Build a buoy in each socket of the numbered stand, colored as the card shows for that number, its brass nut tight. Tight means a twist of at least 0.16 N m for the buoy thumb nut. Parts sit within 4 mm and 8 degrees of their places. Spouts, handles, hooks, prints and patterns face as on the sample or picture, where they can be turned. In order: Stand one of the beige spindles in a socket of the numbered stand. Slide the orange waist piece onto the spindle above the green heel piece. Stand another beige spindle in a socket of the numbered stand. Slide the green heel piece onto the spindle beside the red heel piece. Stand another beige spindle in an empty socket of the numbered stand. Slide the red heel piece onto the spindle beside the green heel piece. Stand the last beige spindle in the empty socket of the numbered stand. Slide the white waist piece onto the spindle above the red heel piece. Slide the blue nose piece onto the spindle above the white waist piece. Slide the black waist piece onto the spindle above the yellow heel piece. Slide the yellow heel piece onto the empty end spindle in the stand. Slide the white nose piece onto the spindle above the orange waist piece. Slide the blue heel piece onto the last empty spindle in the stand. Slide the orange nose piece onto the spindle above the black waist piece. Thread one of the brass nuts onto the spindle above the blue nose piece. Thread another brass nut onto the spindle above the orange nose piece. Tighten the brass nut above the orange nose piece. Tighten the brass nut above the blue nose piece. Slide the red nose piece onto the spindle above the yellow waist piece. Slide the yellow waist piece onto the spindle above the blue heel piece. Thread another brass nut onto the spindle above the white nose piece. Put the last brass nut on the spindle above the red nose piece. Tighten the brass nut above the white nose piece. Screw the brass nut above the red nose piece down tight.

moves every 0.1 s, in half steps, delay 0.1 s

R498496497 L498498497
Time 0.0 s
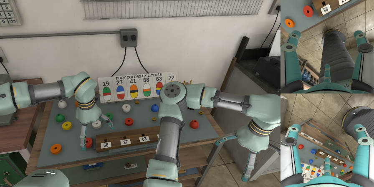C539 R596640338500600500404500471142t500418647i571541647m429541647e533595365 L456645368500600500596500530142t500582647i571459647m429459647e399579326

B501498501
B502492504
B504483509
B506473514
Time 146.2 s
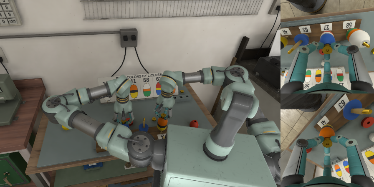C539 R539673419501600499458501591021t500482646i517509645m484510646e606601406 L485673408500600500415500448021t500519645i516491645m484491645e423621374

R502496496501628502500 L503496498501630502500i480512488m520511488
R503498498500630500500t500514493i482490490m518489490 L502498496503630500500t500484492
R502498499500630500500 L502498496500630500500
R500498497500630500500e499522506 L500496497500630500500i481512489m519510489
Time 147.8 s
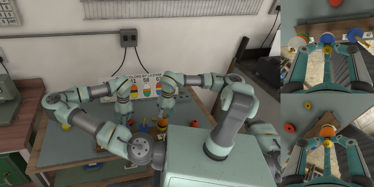C539 R539673419500600500540500408021t500482646i516509645m484510646e608613408 L485673408500600500586500550021t500519646i516491646m484491646e424616374

R500498497500630500500 L500496497500630500500
R502496496500630500500 L502496496500630500500e502488499
R502496496502630499500 L500496497500630500500
R502496496502630499500 L502496499500630500500
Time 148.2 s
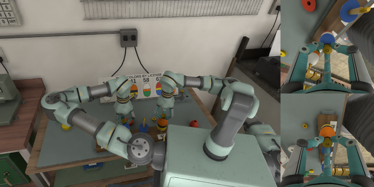C539 R539673419500600500453500412021t500482646i516509645m483510646e608620409 L485673408500600500593500464021t500519646i516491646m484491646e424615373

R500498497500630500500 L502498499500630500500
R500498497500630500500 L503498498500632500500
R502498499500630500500e491538501 L502496496500632500500
R502496499500622500500 L502496496500624500500
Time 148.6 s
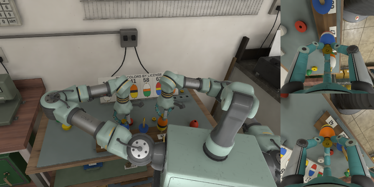C539 R539673419500600500407500463021t500482646i516509645m484510646e607624409 L485673408500600500548500412021t500519646i516491646m484491646e424614373

R500496497501610502500 L500496497500610500500e503490500
R502496496501582502500 L500496497500582500500
R502496496500546500500 L502496499500546500500
Rt500507497i491495496m509494496 Lt500492497i490506495m510505495
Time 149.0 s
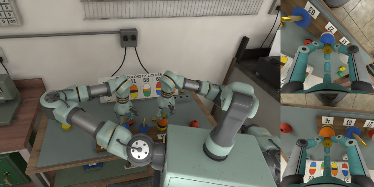C539 R538673419500600500405500530021t500482646i516509645m483510646e606629409 L485673408500600500481500402021t500519646i516491646m484491646e424613373

Rt500499500i499500500m501500500 Lt500499500i499500500m501500500
R500496497500482500500t500498500i501501500m499501500 L500496497501482502500t500502500i501499500m499499500
R500498497500452500500t500498500i502501500m498501500 L500498497501452502500t500503500i502499500m498499500
R503498498500418500500t500497499i503502499m497502499 L500498497500418500500t500504500i503499500m497499500
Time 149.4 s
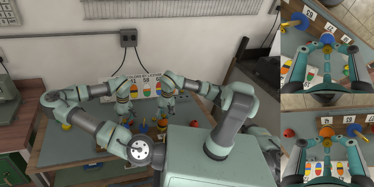C539 R539673419501600499406501535025t500480646i518510646m482510646e606630409 L485673408500600500476500403025t500521646i517490646m482490646e424613373

R503498498501392502500t500492500i507504500m493504500 L503498498500392500500t500508500i508496500m493496500
R503498498501378502500t500491500i508504500m492505500 L503496498500378500500t500508500i509495500m492495500
R500496497500372500500t500493501i506504501e502470499 L503496498500372500500
R500496497500370500500t500496501 L500496497500370500500t500503500e500502500
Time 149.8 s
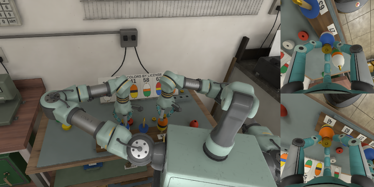C539 R539673419500600500403500478038t500473646i524513646m476514646e607625409 L485673408500600500533500406039t500528646i523487646m477487646e424614374

R500496497500370500500 L500498497500370500500
R502496499500370500500i501501500 L500496497500370500500
R503498498500370500500 L503498498500370500500
R503498498500370500500 L502498496500370500500
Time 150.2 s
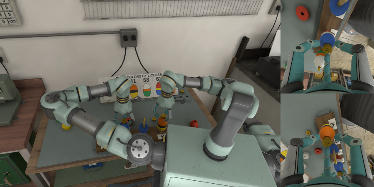C539 R538673419500600500448500414046t500469647i526516646m473516646e608619409 L485673408500600500591500458046t500531646i527485646m473484646e424615374

R502498496500372500500e500480497 L500498497500370500500
R502498496501372502500 L500498497501370502500
R502498496500370500500 L502498499501370502500e503500505
R502496499500370500500 L503496498500370500500
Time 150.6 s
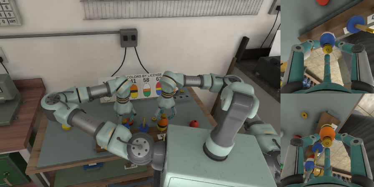C539 R539673419500600500525500403046t500469647i527516646m473516646e608614409 L485673408500600500593500536046t500531646i527485646m473484646e423617374

R502496499500370500500 L503496498500370500500
R502498499500372500500 L500496497500370500500
R500496497500370500500 L500498497500370500500
R502498496500370500500 L502498499500370500500
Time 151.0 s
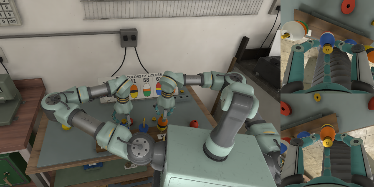C539 R539673419500600500587500450047t500469647i527516646m473516646e608609408 L485673408500600500539500592046t500531646i527485646m473484646e424617374

R502496496500370500500 L503498498500370500500
R503498498498370501500e496492498 L502496499500370500500e502500503
R502496499500370500500 L500496497501370502500
R502498499498370501500 L500496497500370500500
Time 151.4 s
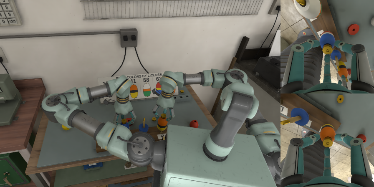C539 R539673419500600500596500528047t500469647i527516646m473516646e608605407 L485673408500600500461500592046t500531646i527485646m473484646e424619374

R500498497500370500500 L502498496500370500500
R500498497500372500500 L503498498500370500500
R500498497500370500500 L502498499500372500500
R502496496500370500500 L502496499500372500500
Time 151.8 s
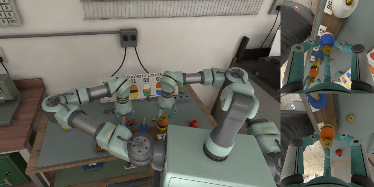C539 R539673419500600500547500588047t500469647i527516646m473516646e607603406 L485673408500600500407500536046t500531646i527485646m473484646e423620374

R503498498500370500500 L500496497500370500500e500502500
R503496498500378500500t500509500i493496500m506496500 L502496496500376500500t500492500i493504500m506504500
R502498499500390500500t500512500i490494500m509494500 L503498498500390500500t500489500i490505500m509506500
R500498497500418500500t500508499m509494500 L503498498500420500500t500489500i490505500m509506500
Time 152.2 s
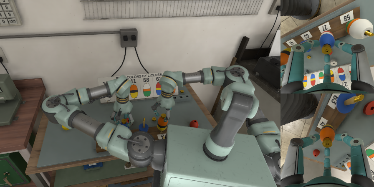C539 R539673419500600500471500596044t500470647i526515646m474515646e606600405 L485673408500600500409500459044t500530646i526485646m474485646e423620374

R500498497500454500500t500505500i496497500m504498500 L502498499500454500500t500493497i490506496m510506496
Rt500501500i499499500 Lt500498500i498501500m502501500
Rt500510496i489493494m511494495 Lt500493497i491505496m509504496
Rt500518491i478487487m522488487 Lt500483493i480511489m520511489
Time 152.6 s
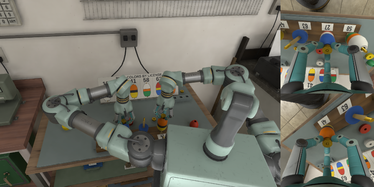C539 R538673419501600500438501578027t500479647i519511647m481511646e606599405 L485673408500600500429500429025t500520646i518490646m482490646e423621374

Rt500521489i475485484m525486484 Lt500474485i469518477m531518477
Rt500518491i478487486m522487486 Lt500476486i470517478m529517478
Rt500517491i479488487m521488487 Lt500479488i473515481m526516482
Rt500516492i480488488m521489488 Lt500481490i475514484m524515485
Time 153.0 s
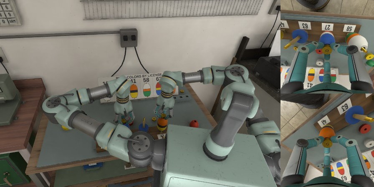C539 R538673419501600500438501579021t500482646i516510645m483509645e606599405 L485673408500600500429500429021t500518645i517491645m484490645e423621374

Rt500515492i481488488m520489488 Lt500482490i475513484m523514485
Ri481488489m520490489 Lt500482491i476513485m522514486
R503496498t500515493i482489489m519490489 Lt500483491i477512486
Lm521514486
Lt500484492m521513487
hold
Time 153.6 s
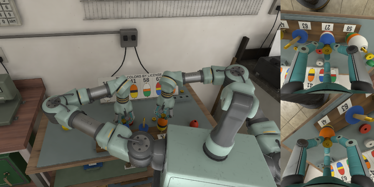C539 R539673419501600500438501579021t500482646i516510645m483509645e606599405 L485673408500600500429500429021t500518645i517491645m484490645e423621374

Li478512487
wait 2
R502496499500532500500t500514493i483489490m518491490e500512503 L502496496500532500500i479511487m520513488
R503496498500564500500 L502496496500564500500
R503496498500600500500 L502496496500600500500
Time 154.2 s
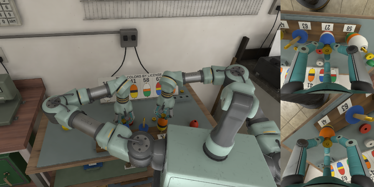C539 R539673419501600500441501581021t500482646i516509645m483510645e606599405 L485673408500600500427500432021t500518645i516490645m483491645e423621374

R502496496501616502500 L502496499500616500500e500492500
R500496497501626502500 L502496499500626500500t500485492i480512488m520512488
R500496497501630502500 L502496499500630500500
R500496497500630500500 L502496496500630500500
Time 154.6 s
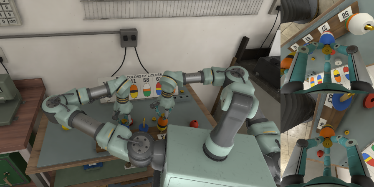C539 R539673419500600500503500600022t500482646i517509645m483510645e607602406 L485673408501600500400501492021t500518645i516490645m483491646e423620374

R503496498500630500500 L502496496500630500500m521511488
R502496496500630500500i482490490m517489490e502522506 L502496496500630500500e500490500
R502496496500630500500 L502496496500630500500
R500496497500630500500 L502496499502630499500
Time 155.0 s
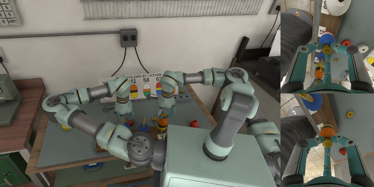C539 R539673419500600499574501567022t500482646i517509646m483510645e608604406 L485673408500600499424501566021t500518645i516490645m483491646e424619374

R502496499500630500500 L502496499502630499500
R502496496500630500500 L500496497502630499500
R502496496502630499500 L502496496501630502500
R502496496502630499500e499526506 L502496496501630502500e504488502
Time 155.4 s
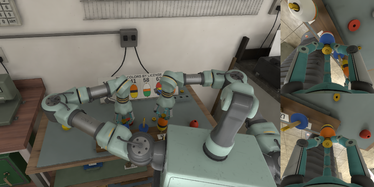C539 R539673419499600500600500494022t500482646i516509646m483510645e608607407 L485673408501600500494500600021t500518645i516490645m483491646e423618374

R503496498500630500500 L503496498501630502500
R503496498500630500500 L502496499500630500500
R503498498500630500500 L500496497500630500500
R500496497500630500500 L500496497500630500500
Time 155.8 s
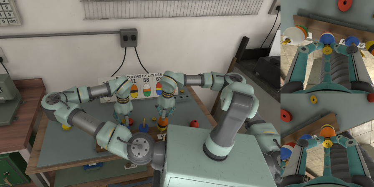C539 R539673419500600500565500424022t500482646i516509646m483510645e609612408 L485674408500600500568500574021t500518645i516490645m483491646e424616374

R500496497500630500500 L500496497500630500500
R500496497502630499500 L502496496500630500500
R500498497502630499500e495532503 L503496498500630500500e503486500
R500498497500630500500 L503496498500632500500
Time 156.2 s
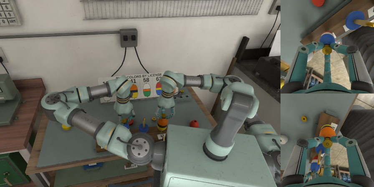C539 R539673419500600500491500400022t500482646i516509646m483510645e608615409 L485674408500600500600500503021t500518645i516490645m483491646e424616374

R502496496501630502500 L502496499500632500500
R502496496500630500500 L500496497500630500500
R502496496500630500500 L500496497500630500500
R500496497500630500500 L500496497500630500500
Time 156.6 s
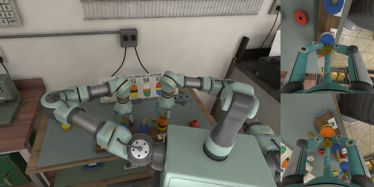C539 R539673419500600500422500437022t500482646i516509646m483510645e608621409 L485674408500600500571500430021t500518645i516490645m483491646e424614373

R500496497500628500500e491536501 L502496499500628500500
R500498497500616500500 L503496498500616500500
R500498497500600500500 L503496498500598500500
R502496499502564499500 L502496496500564500500
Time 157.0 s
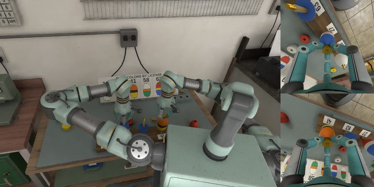C539 R539673419500600499400500510021t500482646i516509646m483510645e607627409 L485674408500600500502500400021t500518645i516490645m483491646e424614373

Rt500510495i486492493m513492493 Lt500488494i484510491m516509491
Rt500504499i495497498m505497498 Lt500496498i494503497m506503497
R503496498501494502500t500499500i501500500m499500500 L500496497500494500500t500501500i501500500m499500500
R503496498501468502500t500498500i502501500m498501500 L502496499500470500500t500502500i502499500m498499500
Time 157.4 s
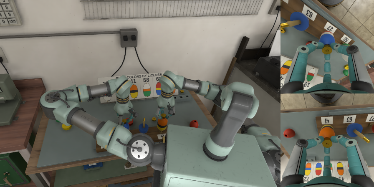C539 R539673419501600500407501537022t500481646i517510646m483510646e606629409 L485674408500600500474500403022t500519645i517490645m483491646e424614373

R503498498500436500500t500497500i503502500m498502500 L502496499500440500500t500503500i502498500m498499500e500496500
R500496497500406500500t500496500i503502500m497502500 L502496499501410502500t500504500i503498500m497498500
R500498497500386500500t500491500i508505500m493505500 L502496496501392502500t500509500i508495500m493495500
R500496497500378500500t500491500 L502498496500382500500t500508501i507496501m493496501
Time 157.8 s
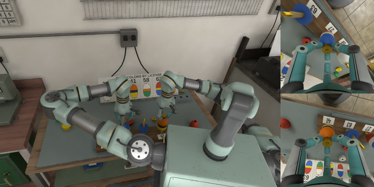C539 R539673419501600500400501506029t500478646i520511646m480511646e607626409 L485673408500600500504500400029t500522646i519488646m480489646e424613373

R502498496500374500500e502472499 L502498496500380500500t500506501i506497501m494497501
R503498498500374500500m497501501 L500498497500378500500t500503501
R503498498500374500500i502501501m498501501 L502498499500378500500m499499500
R502496499500374500500 L502496499500378500500t500501500e502500503
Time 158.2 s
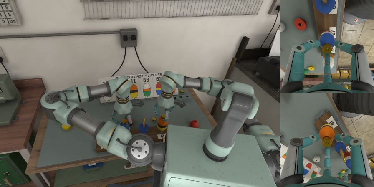C539 R539673419500600500423500436045t500469646i526515646m474515646e608621409 L485674408500600500569500428045t500530647i526485647m473485647e424615374

R500496497500374500500 L502496499500380500500
R500498497500372500500 L500496497501380502500
R502498496500372500500e500480497 L502498496501380502500
R503498498500374500500 L502498496501378502500
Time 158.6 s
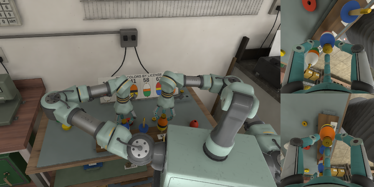C539 R539673419500600500491500400047t500469646i528516647m473516647e608615409 L485673408500600500600500494046t500531647i527484647m473485647e424615374

R503496498500374500500 L503498498500378500500
R502496499500374500500 L502498499500378500500
R500498497500374500500 L500498497500382500500t500496500i496502500m504502500
R500498497500374500500 L500496497500392500500t500488500i489506500m510506500e500502500
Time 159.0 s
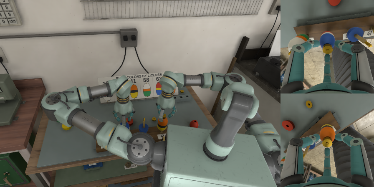C539 R539673419500600500564500423047t500469646i528516647m473516647e608611408 L485674408500600500577500564046t500531647i527484647m473485647e424617374

R502498496500374500500 L502496496500408500500t500488500m510506500
R503496498500372500500 L503496498500440500500t500496499i495503498m505503498
R503496498498372501500e496490498 Lt500485493i481511490m519511490
R502498499498374501500 Lt500477487i472516481m528516481
